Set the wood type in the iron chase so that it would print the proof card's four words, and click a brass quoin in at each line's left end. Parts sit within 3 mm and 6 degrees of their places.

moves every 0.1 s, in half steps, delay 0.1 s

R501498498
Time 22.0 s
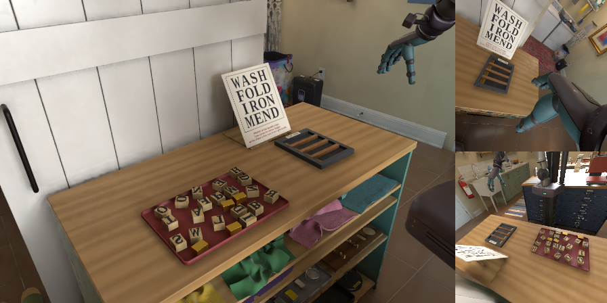C529 R622582500500600500464500593096t515488623i521606624m504606625r487607622l472604602e637495394

Rm500498500
Ri498500500m500481499r500489501l500498501
Ri496500500m500456485r500458494l502476507
R501500498i495500500m502445462r502437467l506446496
Rm502459456r503450448l507439468
Ri498500500m502483469r502477457l505462455
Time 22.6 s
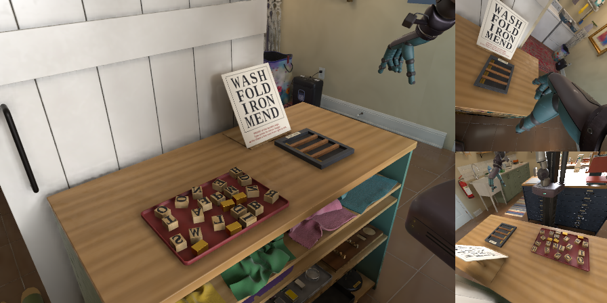C529 R622582500500600500464500593076t515488623i517605624m505552599r488550602l476562605e637495394

Rl501489465
Rm500499494l500500486
Rm500500496r500500498l500501494
Rm500500497r500500498 B501503502
Rr500500498 B505512509
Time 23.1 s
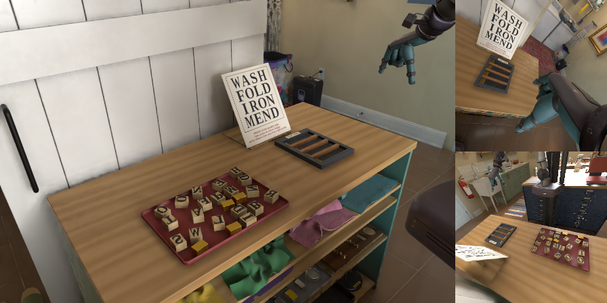C529 R622582500500600500464500593072t515488623i515605624m506544575r490539570l478539561e637495394

Rr500500498 B509525517
B514537525
B517547532
Rr500501499 B520554538
B521559541
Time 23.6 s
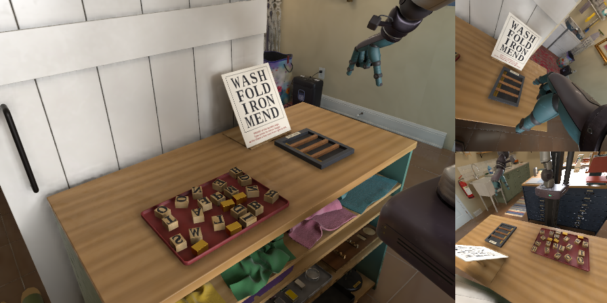C529 R598582498500600500457500590072t515488623i515605624m506544575r490539568l478539560e620495394

Rr500501499 B521561542
B521561542
B520557540
B518551536
B515542529
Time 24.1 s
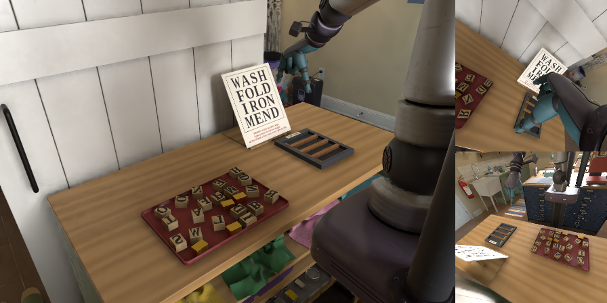C529 R540582486500600500443500582072t515488623i515605624m506544575r490540566l478539560e583495388

B511531522
B507519514
hold
hold
R501502498t500501500i500499500 B500500500
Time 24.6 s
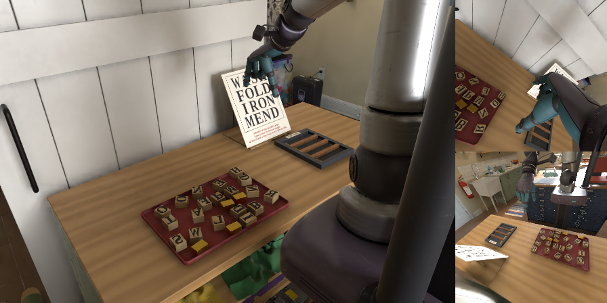C529 R521582480500600500438500579072t515488623i515605624m506544575r490540566l478539560e567495384

R484516487499502502500t500512501i500489501
R462536471496504505500t500512501i500488501
R443564456494506508500t500515501i500485501
R429586445494508511500t500513500i500486500
R420602440493508512500t500513500i500487500
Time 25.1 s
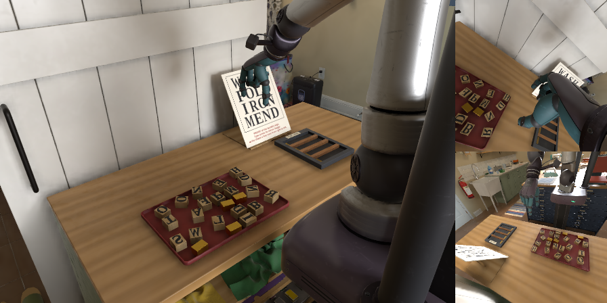C529 R515589476497600498440500580049t515503624i515590625m506544575r490540566l478539560e566495385

R417608437493508512500t500502500i500498500
R420614440493508512500t500513499i500488499m500500498r500500498l501500498
R424618441493508512500t500504500i500496500m500500499r500500499l501500500
R429622445493508512500
R432626444493508512500t500508499i500491499l500501500
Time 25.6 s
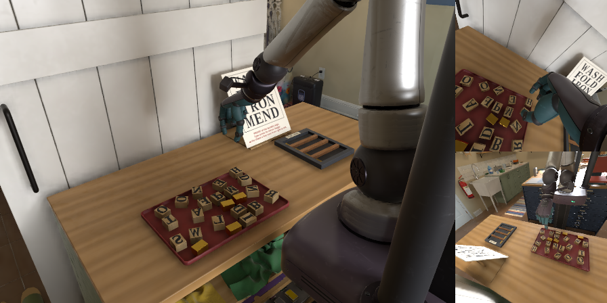C529 R498612464489599492445500583028t515516624i515576625m506544573r490540565l479539559e562497396

R434628448494508511500t499500500i500501500m500500501r500500501l500500501
R438628449495508509500t500499500l500499500
R444618455495506509500l500499500
R453604459496506507500
R464580471498504506500
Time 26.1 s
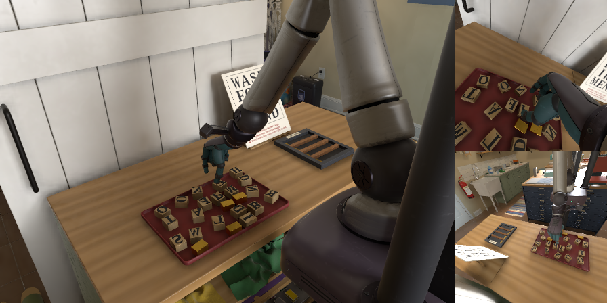C529 R485635454482598489449500586028t515517624i515577625m506544574r490540566l479539560e548508417

R474558479499504504500
R486534489499502504500
hold
R500504497
hold
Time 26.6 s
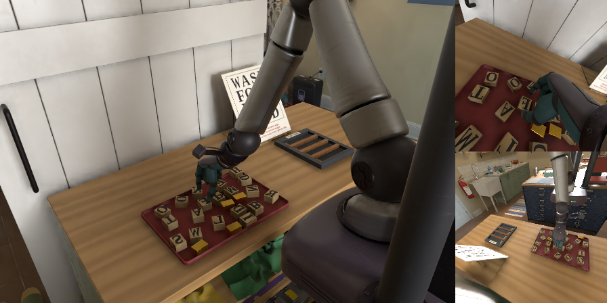C529 R480647450479597488451500587029t515516624i515577625m506544574r490540566l478539560e542517427

hold
hold
hold
hold
R504496498
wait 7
R503502500
R503506500
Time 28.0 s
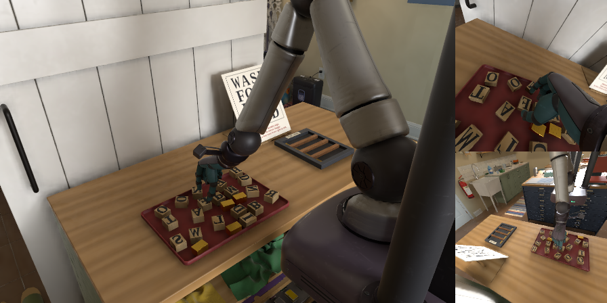C529 R480647450479597488451500587029t515516624i515577625m506544574r490540566l478539560e542517427

R503518500
R503526500
R503528500
R503524500
R503520500
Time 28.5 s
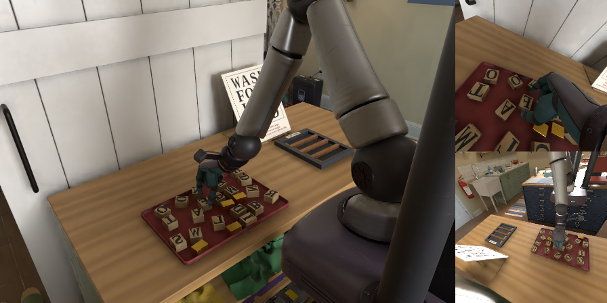C529 R480650450479597488451500587029t515516624i515577625m506544574r490540566l478539560e541520430

R501520498t500505500i500496500
R501516498
R501512498t500505500i500496500
Rt500504500i500496500
Rt500504500
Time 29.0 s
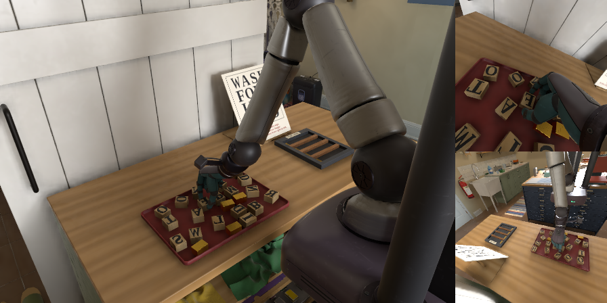C529 R480655450479597488451500587023t515521624i516574625m506544574r490540566l478539560e540524433

Ri500496500
R503496500t499500500i499500500
R503488500t500505499i500495499m500500499r500500499l500501499
R503476500t501511498i501489498m500500497r500500497l501500497
R501456498t502514497i502486497l501501497
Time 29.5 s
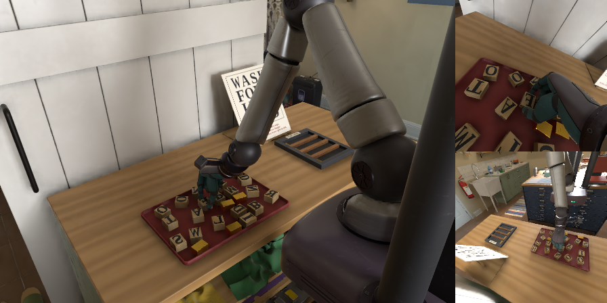C529 R480654450479597488451500587019t515523624i515571625m506544574r490540566l478539559e540524433

R501444498t501513497m500500497r500500497
R501452498t501514497i501486497m500500497r500500497l501501497
Rm500500497
Rm500500497r500500497l500500498
Rm500500497r500500497l500500498
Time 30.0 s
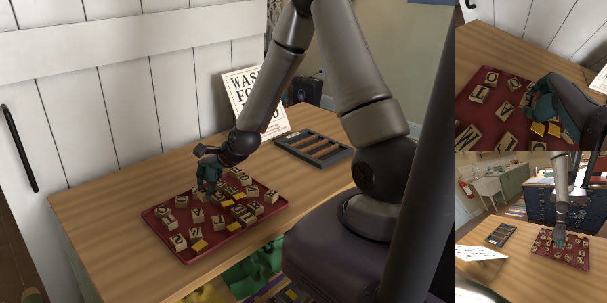C529 R480646450478597488451500587018t515524624i515570625m506544569r490540561l479540555e542517426

hold
Rm500500497r500501497l500501498
R512492510
R533484527500498500500
R559474554m500501498r500501499l500501499
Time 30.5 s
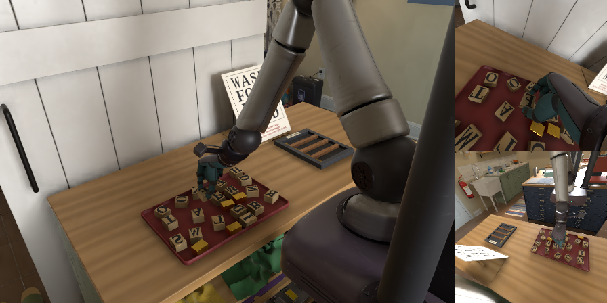C529 R480646451479597488451500587018t515524624i515570625m506544564r490541557l478541552e543516426

R589466578500498500500
R608466596500496500500
R619472604r499501499
R622480610500496500500
R624490611500496500500
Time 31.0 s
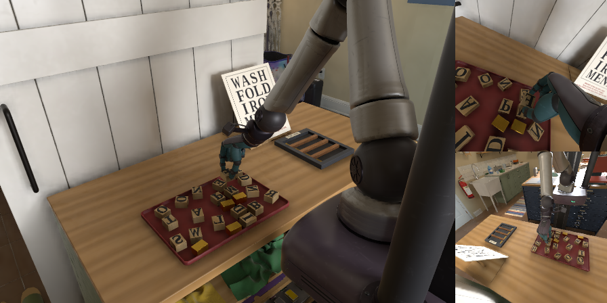C529 R499640468479597488449500586018t515524624i515570625m506545563r490542556l478542551e563515429

R624494611
R624498611502496501500
R624498611
R624498611502496501500
R624498611e608574503
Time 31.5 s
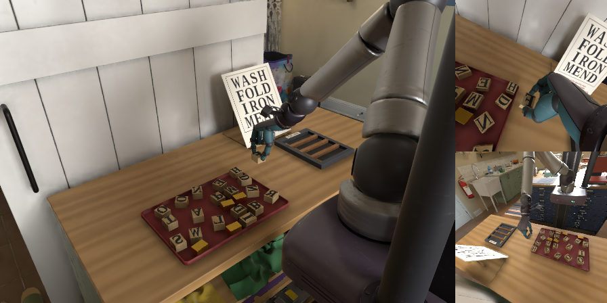C529 R524639491479597487446500584018t515524624i515570625m506545563r490542556l478542551e593524433

R624498611500496500500e591576505
R622498610e575578507
R623500608502496501500e564582511
R623500608502496501500
R623502608502496501500
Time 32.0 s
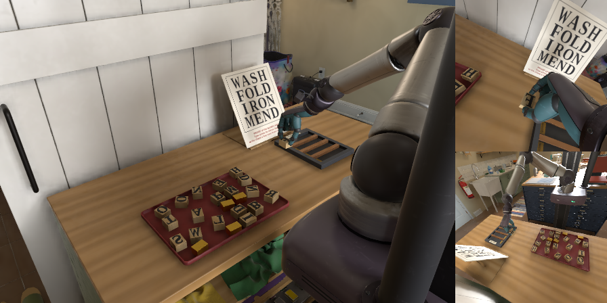C529 R546639512479597486444500583018t515524624i515570625m506545563r490542556l478542551e612540434

R621506609
R621516609500496500500t500514497r500501500
R613524602
R602530591
R583528573
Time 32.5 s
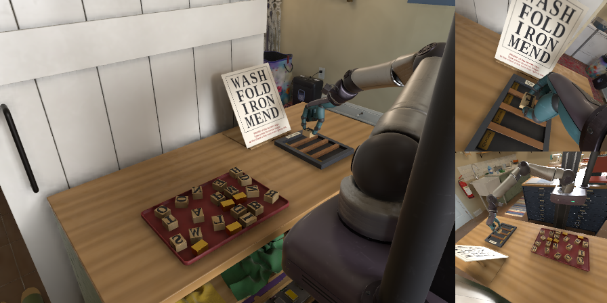C529 R573642536479597486442499581018t514524624i515570625m506545563r490543556l478542551e616559441

R562522553503498500500
R540514533
R522506518
hold
R503498500
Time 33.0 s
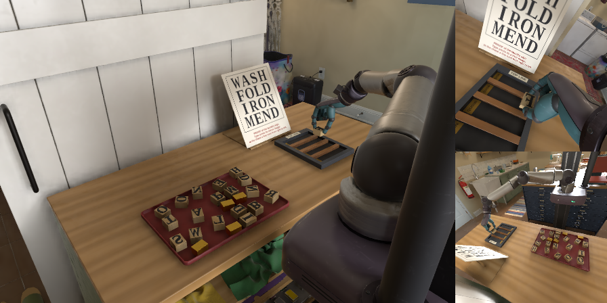C529 R584646546479597486441499581018t514524624i515570625m506545563r490543556l478542551e610573447

hold
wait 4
R498496496
hold
R498496496
hold
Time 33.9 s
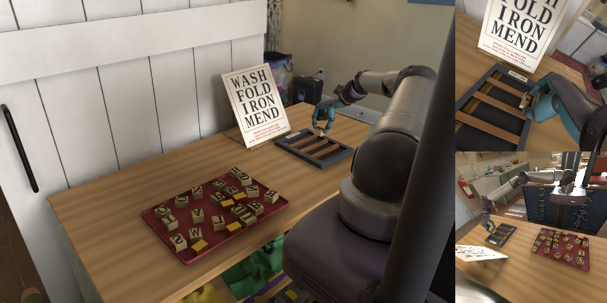C529 R584646546479597486441499581018t514524624i515570625m506545563r490543556l478542551e610573447

hold
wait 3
R498506496505500507500
R499514494508502512500
R501522493511502514500
R502522494511502512500
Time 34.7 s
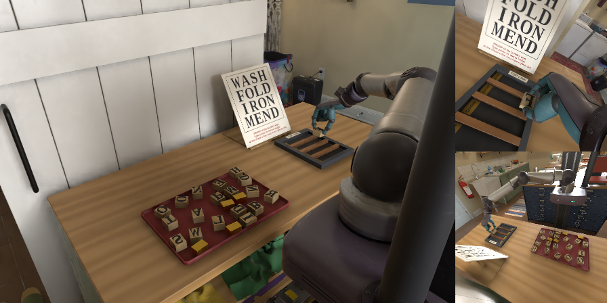C529 R584648545476596489441494581018t514524624i515570625m506545563r490543556l478542551e612574446

R501520496
R501514496
R499508494
R502504491
R501502496494500495500
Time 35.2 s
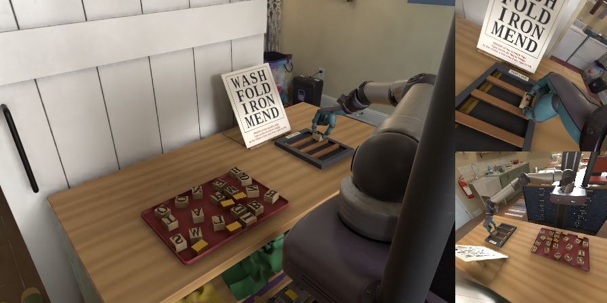C529 R584651545472596493442489581018t514524624i515570625m506545563r490543556l478542551e615578445

R500504500488500490500
R496510505484500487500
R496514505488500490500
R502514504
R505508504t501510498i502489498
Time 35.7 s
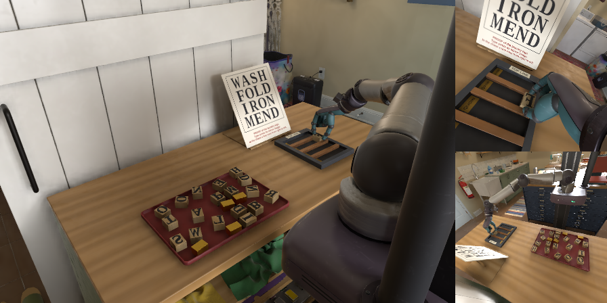C529 R584653545477596486442498581018t515524624i515570625m506545563r490543556l478542551e610578448

Rt500504499i501496499
R504506501t499499500i500501500
Rt497497500i499503500
Rt497495500i499505500
hold
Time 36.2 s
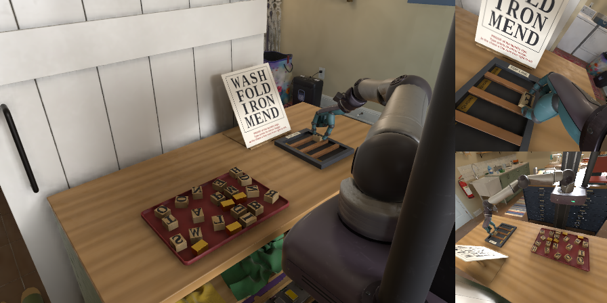C529 R584653546478596485442499581020t517523624i515572625m506545563r490543556l478542551e608580449

hold
Rt497495500i500503500
Rt496495500i500503500
Ri500503500
Rt495495500
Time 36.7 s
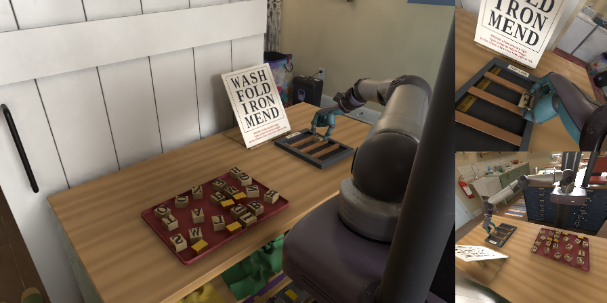C529 R584653546478596485442499581025t516521624i515576625m506545563r490543556l478542551e608580449

Rt495495501
Rt495495501
Rt497496501m500499512r500497510l501497509
Rt499503500i501494500m500499511r500497509l501497508
R501498496t499497500i501498500
R500486497i500499500r500500502
R498470499t498493500i500503500m500500501r500500501l500500501
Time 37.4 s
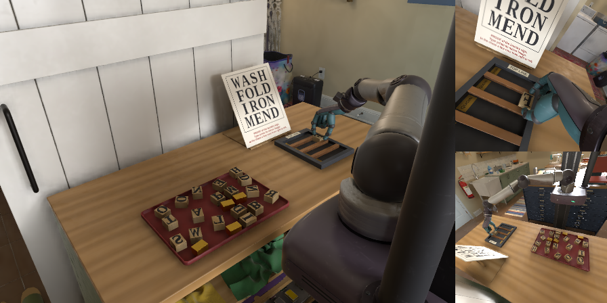C529 R585653546478596485442500581023t516521624i515574625m506544573r490540564l479539558e608579449

R498452499t499495500
R488448490503496500500t500499500
R467456471501492498500e524454483
R436464448503486497500
R406464426504480495500
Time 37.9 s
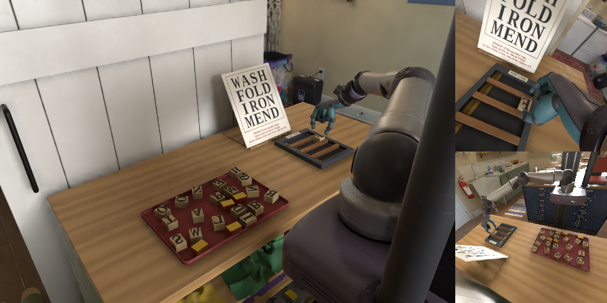C529 R583646545479597485441499580029t515516624i515577625m506544574r490540566l478539560e610573448

R386466409504476495500t501503500i500498500
R375474400505472494500t501508499i501493499m500500498r500500499l500501498
R370484397505472494500t500503500i500497500m500500499r500501500l501500500
R369494395507472495500t500499500i500501500m500500501r500500501
R369498395505472497500r500500501
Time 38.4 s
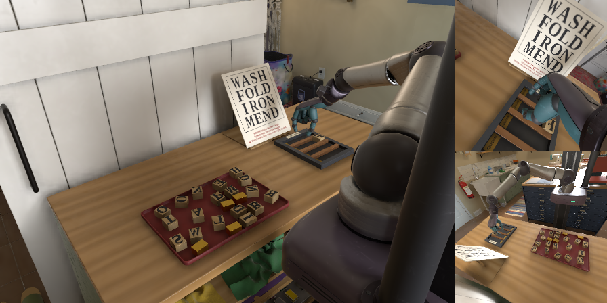C529 R561641529485598485428500570021t515521624i516572625m506544573r490540565l478539559e614557441

R369502395505472497500m500500501e480460496
R369502395505470497500
R369502395507470495500
R369502395507472495500
R369502395507472495500
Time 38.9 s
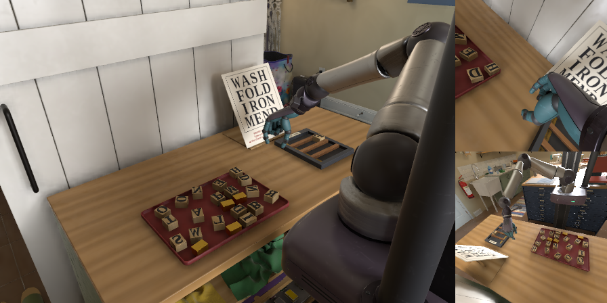C529 R534641508491599487416499554026t515518624i516575625m506544574r490540566l479539560e609547440

R369502395508472496500
R370502397507472498500
R371502395507472498500
R371502395507472498500
R371504395507470498500
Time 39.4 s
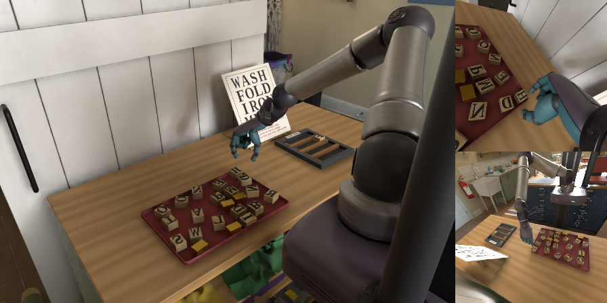C529 R507642488496599491407500536026t515518624i516575625m506544574r490540566l479539560e595539444

R370506397507472498500
R370512397508472499500
R372520398508472499500
R381528403508474499500
R393532413508476499500
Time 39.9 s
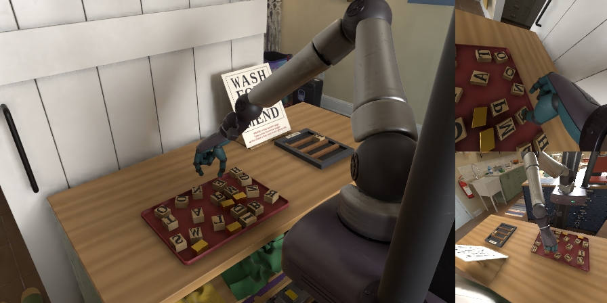C529 R481644467499600496401500516026t515518624i516575625m506544574r490540566l479539560e572535446

R413530429506482499500
R435524447504486501500
R461516466503490500500
R480508481
hold
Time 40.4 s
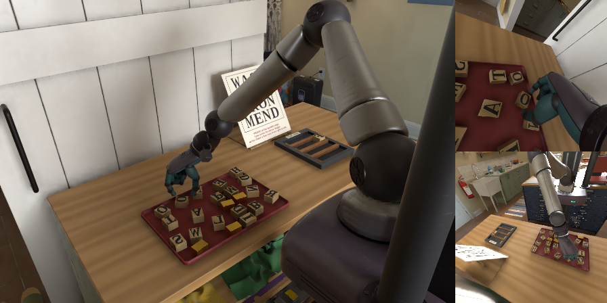C529 R464650454500600499400500504026t515518624i516575625m506544574r490540566l479539560e553536446

hold
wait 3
R503498500
R504500501
hold
hold
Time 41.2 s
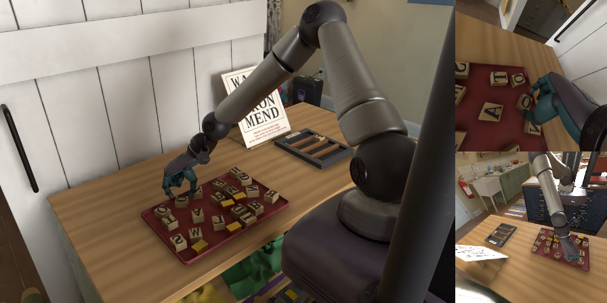C529 R462651453501600500400501502026t515518624i516575625m506544574r490540566l479539560e552536446

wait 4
R500506500
R500514503
R500520503
R500520503t500505500i500496500
R500516500
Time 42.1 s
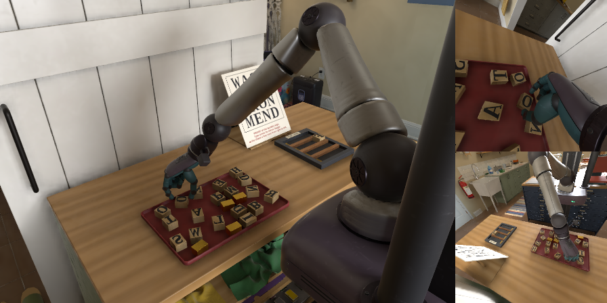C529 R462653453501600500400501502026t515518624i516575625m506544574r490540566l479539560e551538447

R501510498
R501506498t500503500i500497500
Rt500498500
Rt500501500i500499500
R503496500t500506499i500495499m500500498r500500498l500501499
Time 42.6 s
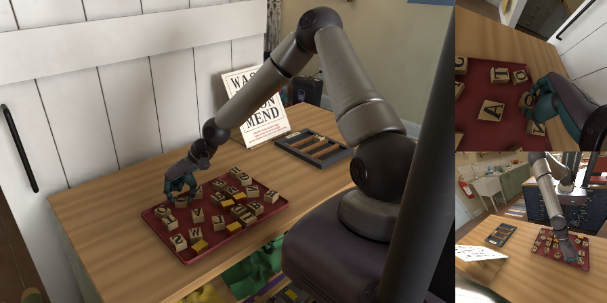C529 R462655453501600500400501502020t515522624i516571625m506544574r490540566l479539560e550539448

R503488500t501512498i501489498m500500497r500500497l500500497
R501474498t501513497i501487497m500500497r500500497
R501456498t501513497i501487497m500500497r500500497l501500497
R501442498t501514497i501487497m500500497r500500497
R501452498m500500497r500500497l501501498
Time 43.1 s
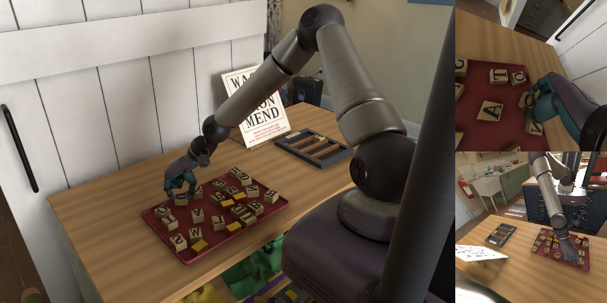C529 R462652453501600500400501502018t515524624i515570625m506544571r490540563l479539557e551537447

Rm500500497r500500497l500500498
hold
Rm500500497r500501497l500500498
hold
Rt500513497m500500497l500501498
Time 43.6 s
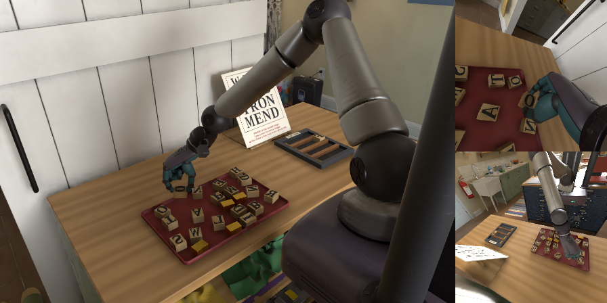C529 R462646453501600500400501502018t515524624i515570625m506544567r490540559l479539554e553534445

R514494509500502500500
R535486523502508501500m500501498r500501499l500501499
R566474549502514501500
R595466570499522502500
R618466586499526502500r499501499l500501499
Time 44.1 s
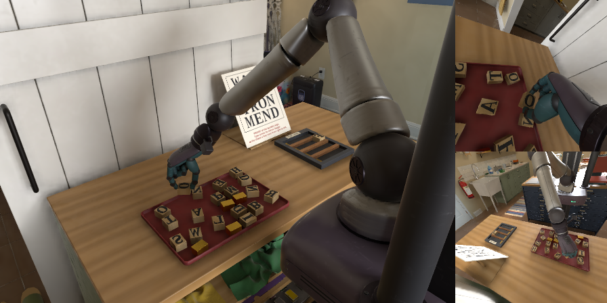C529 R466644457500600500400500506018t515524624i515570625m506545563r490541557l478541551e557532444

R629472595500528500500
R634482599500530500500
R635490600500530500500
R635496600500530500500
R635498600500530500500
